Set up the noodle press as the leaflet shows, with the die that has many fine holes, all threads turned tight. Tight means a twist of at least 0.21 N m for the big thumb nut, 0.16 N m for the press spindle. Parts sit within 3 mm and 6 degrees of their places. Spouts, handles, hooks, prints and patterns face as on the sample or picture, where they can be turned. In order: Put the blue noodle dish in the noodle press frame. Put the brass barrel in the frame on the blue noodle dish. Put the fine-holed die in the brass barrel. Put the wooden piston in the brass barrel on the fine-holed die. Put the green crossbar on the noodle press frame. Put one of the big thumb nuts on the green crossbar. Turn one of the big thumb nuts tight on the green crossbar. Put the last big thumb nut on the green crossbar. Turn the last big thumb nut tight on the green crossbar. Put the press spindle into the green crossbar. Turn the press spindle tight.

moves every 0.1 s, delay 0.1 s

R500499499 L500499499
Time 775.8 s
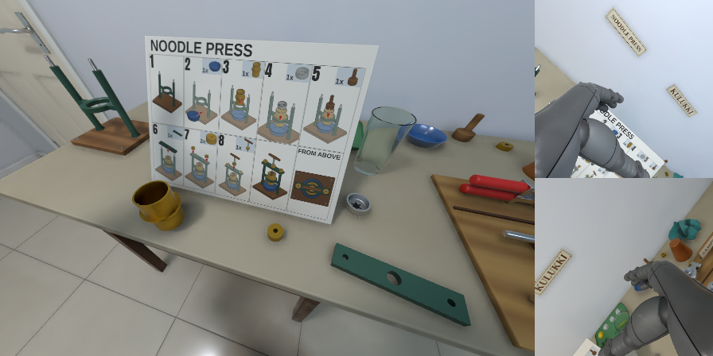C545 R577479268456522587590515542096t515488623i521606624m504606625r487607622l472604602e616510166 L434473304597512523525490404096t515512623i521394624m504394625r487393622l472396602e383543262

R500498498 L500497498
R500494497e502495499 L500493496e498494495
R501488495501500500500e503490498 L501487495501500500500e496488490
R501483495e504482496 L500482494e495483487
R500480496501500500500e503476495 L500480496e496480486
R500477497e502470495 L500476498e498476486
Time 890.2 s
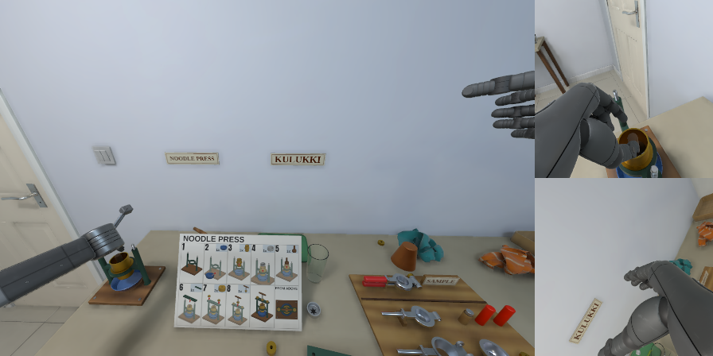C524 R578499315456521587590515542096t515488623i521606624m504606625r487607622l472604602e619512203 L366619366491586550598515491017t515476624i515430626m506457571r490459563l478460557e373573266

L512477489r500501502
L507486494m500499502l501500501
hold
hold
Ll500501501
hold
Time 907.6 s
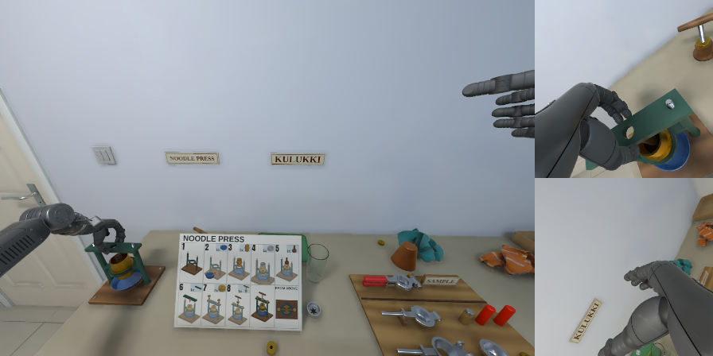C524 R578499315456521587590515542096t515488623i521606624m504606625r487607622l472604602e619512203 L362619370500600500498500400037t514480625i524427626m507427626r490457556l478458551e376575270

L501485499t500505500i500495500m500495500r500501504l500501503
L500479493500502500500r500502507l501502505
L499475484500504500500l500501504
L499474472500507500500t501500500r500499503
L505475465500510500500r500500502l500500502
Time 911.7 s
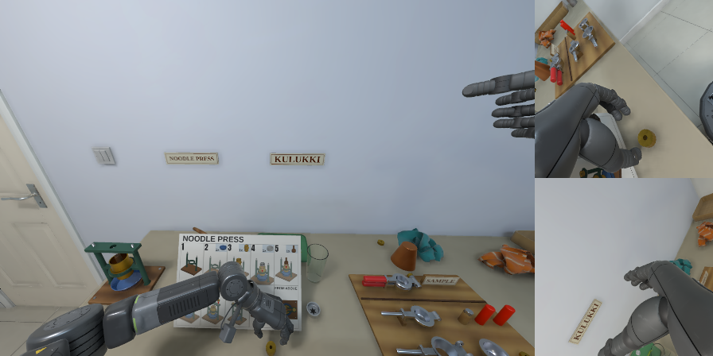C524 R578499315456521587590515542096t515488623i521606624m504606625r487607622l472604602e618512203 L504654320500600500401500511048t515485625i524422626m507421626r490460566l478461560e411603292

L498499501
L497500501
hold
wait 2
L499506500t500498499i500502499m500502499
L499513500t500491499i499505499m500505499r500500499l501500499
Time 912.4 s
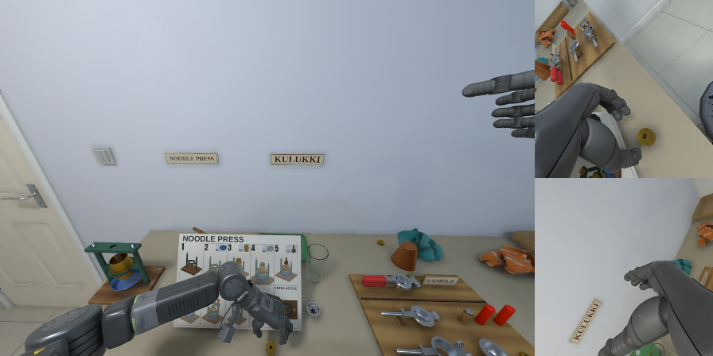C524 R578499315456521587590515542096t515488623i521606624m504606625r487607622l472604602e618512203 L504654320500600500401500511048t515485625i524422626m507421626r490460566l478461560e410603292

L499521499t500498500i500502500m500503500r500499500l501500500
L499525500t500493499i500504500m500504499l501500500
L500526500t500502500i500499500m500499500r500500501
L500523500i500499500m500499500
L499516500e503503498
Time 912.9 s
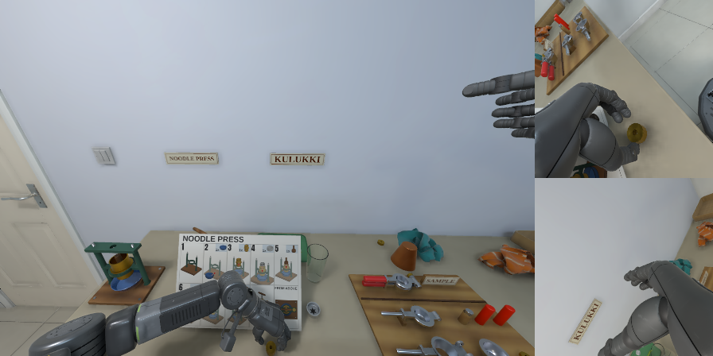C524 R578499315456521587590515542096t515488623i521606624m504606625r487607622l472604602e618512203 L503664320500600500401500511037t515478624i524426625m507426625r490460566l479461559e412607290

L499510500
L499504501
hold
hold
Lt500498500i500503500m500502500
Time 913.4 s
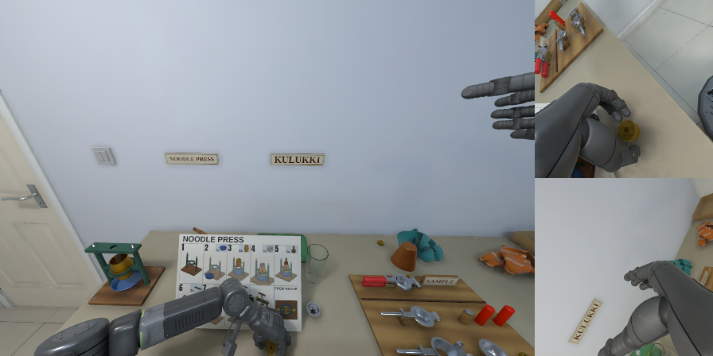C524 R578500315456521587590515542096t515488623i521606624m504606625r487607622l472604602e618513203 L503669320500600500401500511042t515481624i524425625m507425625r490460566l479461560e413608289

Lt500496500i500505500m500505500
Lt500496500
Lt500496500i500505500m500505500
Lt500497500i500505500m500505500
Lt500497500i500505500m500505500
Lt500497500i500505500m500505500
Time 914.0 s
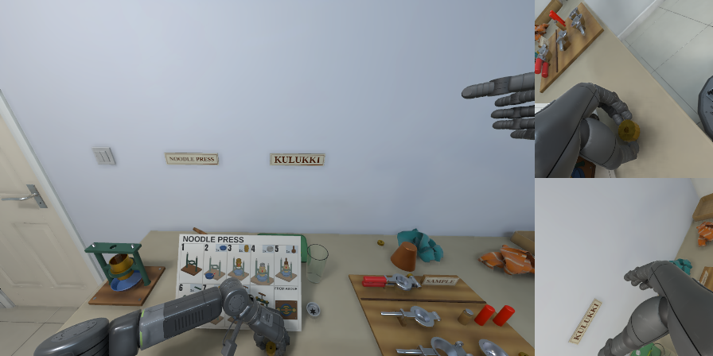C524 R578500315456521587590515542096t515488623i521606624m504606625r487607622l472604602e618513203 L503669320500600500401500511030t515476624i524432625m507432625r490460566l479461560e413608289

Lt500497500i500505500m500505500
Lt500499500i500501500m500501500
Lt500494499i500502499m500501499r500500498l500499499
Lt501489497i499503498m499503498r500500497l500500497
Lt501488497i499504498m499504498r500500497
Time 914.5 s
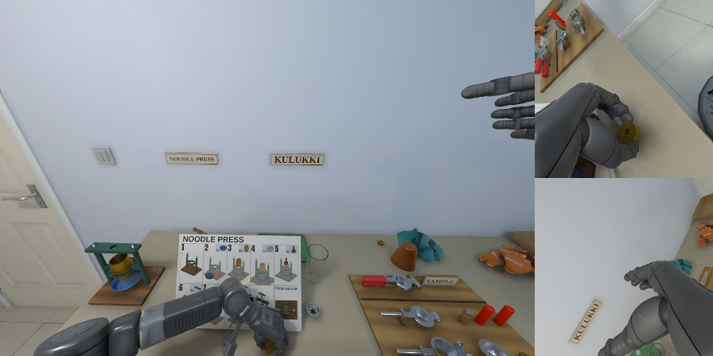C524 R578500315456521587590515542096t515488623i521606624m504606625r487607622l472604602e618513203 L503669320500600500401500511025t515476624i524435626m507435625r490460566l479461559e413608289

Li499506499m500506498r500500497l501500497
L499498500r500500497
L499495500r500500497l501499498
L499490500r500500497l500500498
L498485501
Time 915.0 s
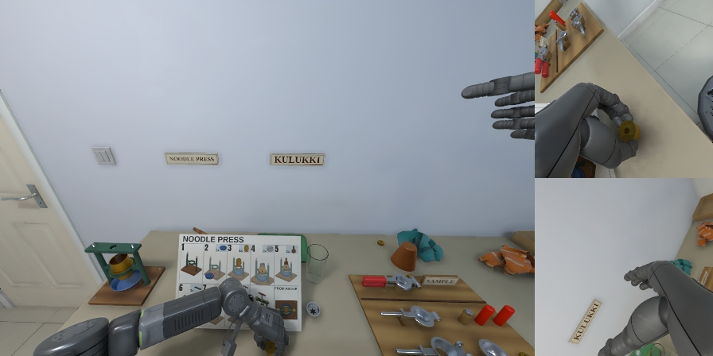C524 R578500315456521587590515542096t515488623i521606624m504606625r487607622l472604602e618513203 L503669320500600500401500511023t515474624i524435626m507435625r490460561l479461555e413608289

L493479502500497500500i499506498r500499497l500500498
L486474504500493500500
L476472507500487500500
L469474509500484500500r500499498l500499499
L468476510500482500500
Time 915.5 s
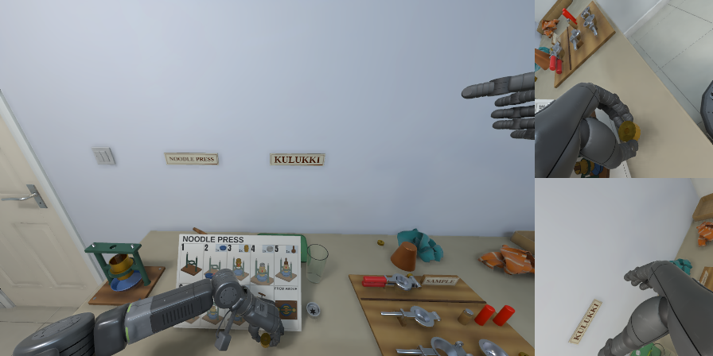C524 R578500315456521587590515542096t515488623i521606624m504606625r487607622l472604602e618513203 L498658321500600500400500502023t515474624i524436625m507435625r490459558l479460552e406604289

L469477510500480500500
L472479511500480500500r499498499l500499499
L474481510500480500500
L477482511500480500500
L478483511500480500500
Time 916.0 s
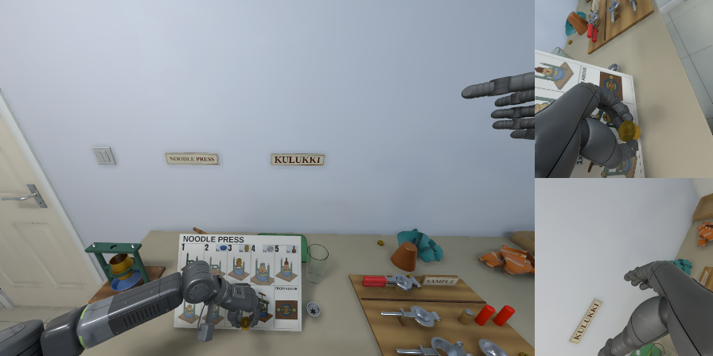C524 R578500315456521587590515542096t515488623i521606624m504606625r487607622l472604602e618513203 L484648326500600500405500469023t515474624i524436625m507435625r490457556l478459551e393598282

L479483511500480500500
L478483510500479500500
L478483510500480500500
L478483511500480500500
L478482511500480500500
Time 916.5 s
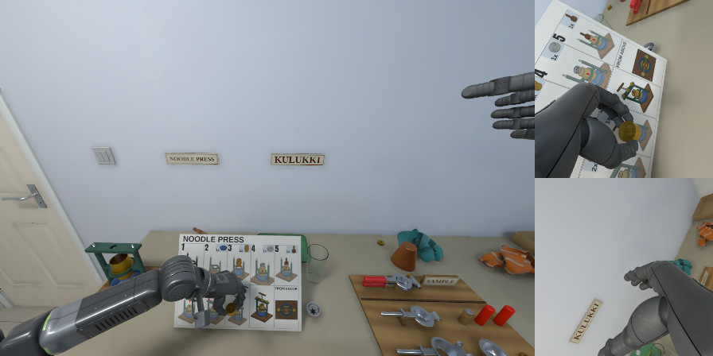C524 R578500315456521587590515542096t515488623i521606624m504606625r487607622l472604602e618513203 L473639331500600501421500438023t515474624i524436625m507435625r490457556l478459551e387594277

L479482511500480500500e491490496
L479482511500480500500
L479483511500480500500
L478482511500479500500
L479483510499480500500
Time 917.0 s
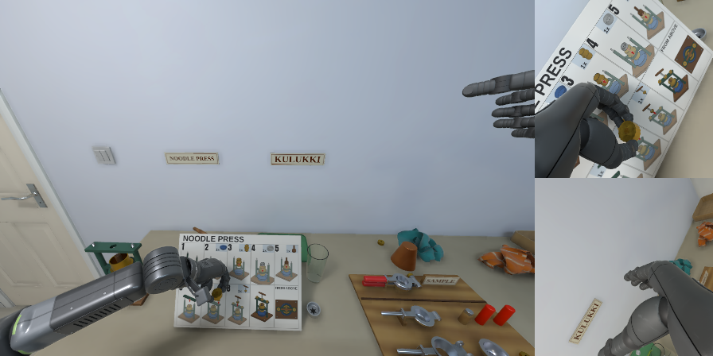C524 R578499315456521587590515542096t515488623i521606624m504606625r487607622l472604602e618512203 L462630336500600501448501415023t515474624i524436625m507435625r490457556l478459551e382589274

L478483511500480500500
L479483511500480500500
L478482511500480501500
L479482511500480501500
L479483511500480500500
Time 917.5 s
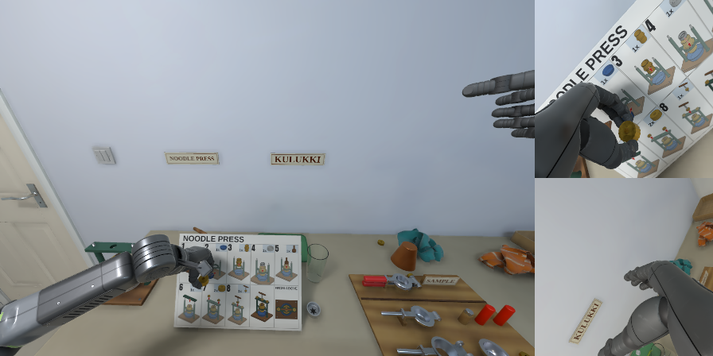C524 R578499315456521587590515542096t515488623i521606624m504606625r487607622l472604602e618512203 L452622341500600500480500402023t515474624i524436625m507435625r490457556l478459551e381587274

L479483511500480500500
L479483511500480500500
L479482511500480500500
L479483510500480500500
L478482510500480501500e504491509
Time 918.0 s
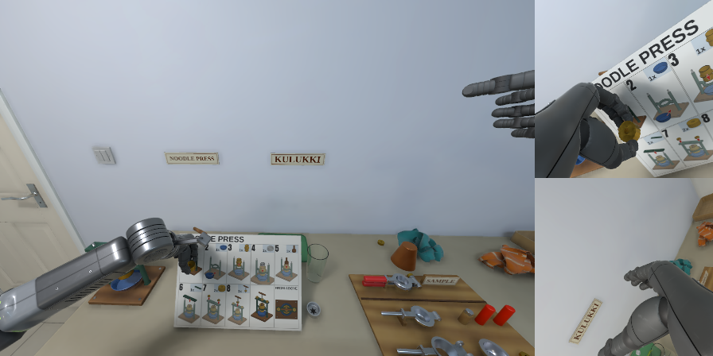C524 R578499315456521587590515542096t515488623i521606624m504606625r487607622l472604602e618512203 L441613346500600501515501401023t515474624i524436625m507435625r490457556l478459551e382584276

L478483511499479501500e503490509
L478483511500479500500e506493510
L478485511500480500500e506496509
L475487512500480500500e504495507
L471490513500480500500
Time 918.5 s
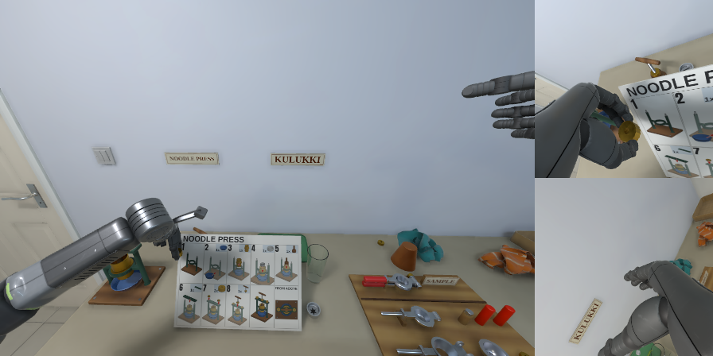C524 R578499315456521587590515542096t515488623i521606624m504606625r487607622l472604602e618512203 L430606351500600500548500412023t515474624i524436625m507435625r490457556l478459551e384581280

L468495513500480500500
L464500514500480501500
L460504515500480501500
L458507516500480500500
L456508516500480500500
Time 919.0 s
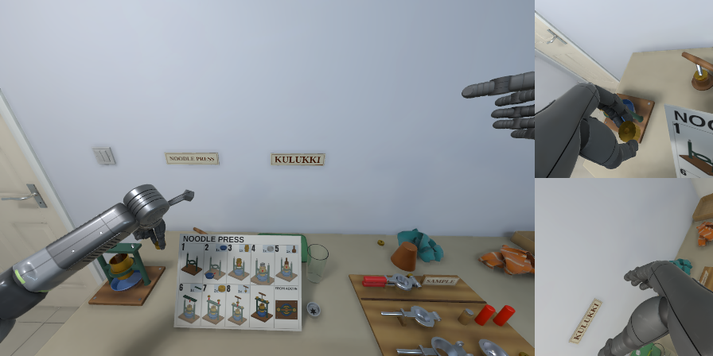C524 R578499315456521587590515542096t515488623i521606624m504606625r487607622l472604602e618513203 L413604358500600500575500434023t515474624i524436625m507435625r490457556l478459551e385580282

L456509516500480500500
L456509516500480501500
L460508515500481501500e505496506
L464507514501484501500
L470505511501487500500
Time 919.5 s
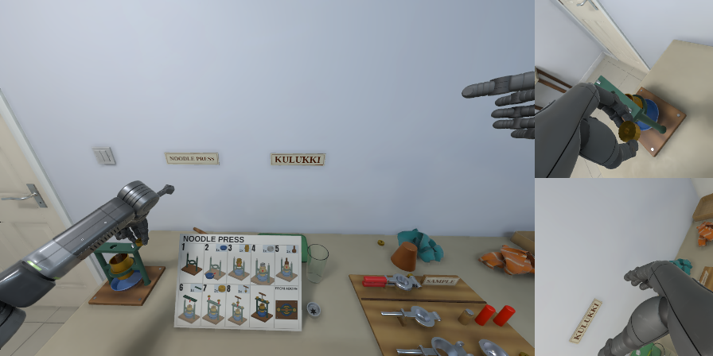C524 R578499315456521587590515542096t515488623i521606624m504606625r487607622l472604602e618513203 L392609365500600500593500464023t515474624i524436625m507435625r490457556l478459551e387579285

L477504508500489500500
L484502506500492500500
L490501504500495501500
L495500502
hold
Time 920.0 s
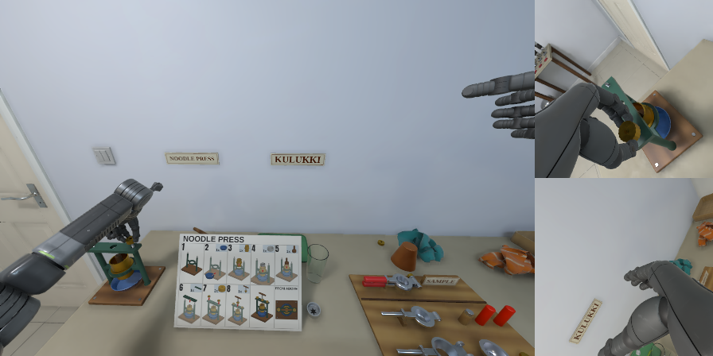C524 R578499315456521587590515542096t515488623i521606624m504606625r487607622l472604602e618512203 L381611369500600500598500480023t515474624i524436625m507435625r490457556l478459551e390578288

hold
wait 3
L502499499
hold
hold
hold
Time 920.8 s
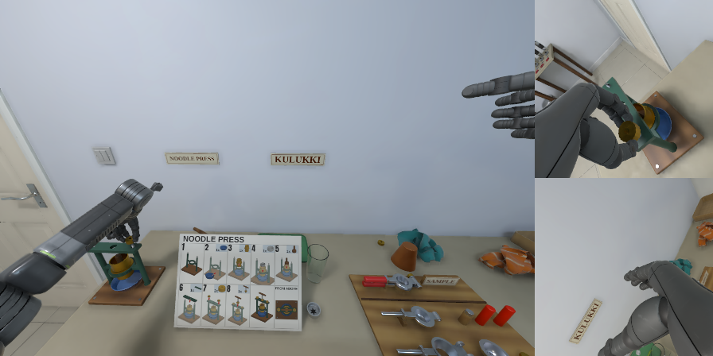C524 R578499315456521587590515542096t515488623i521606624m504606625r487607622l472604602e618512203 L381611369500600500598500480023t515474624i524436625m507435625r490457556l478459551e390578288

L499502500
L499504500
L499506500
L499506500
L500507500
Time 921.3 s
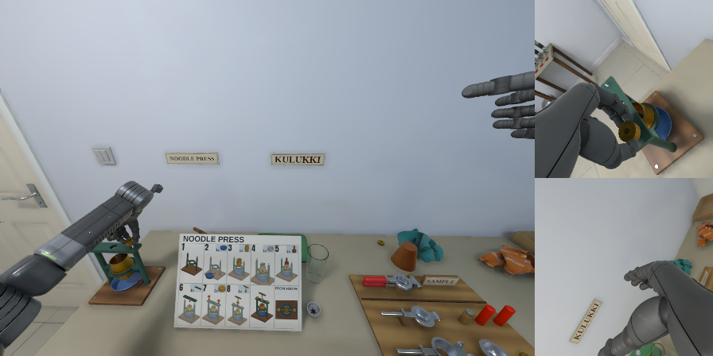C524 R578499315456521587590515542096t515488623i521606624m504606625r487607622l472604602e618513203 L380613369500600500598500481023t515474624i524436625m507435625r490457556l478459551e390579288

L500507500
L501505500
L500504500
hold
hold
